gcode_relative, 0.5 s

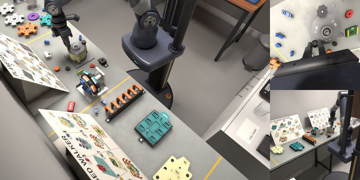R 463 -162 957, -1 0 -100, -11 99 0, 22. Base. Camera 627 627 1669, -35 -41 -84, -81 58 6

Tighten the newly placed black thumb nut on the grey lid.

G91 G1 X0.0 Y0.0 Z0.0 A0.0 B-0.2 C-1.4 S35.6
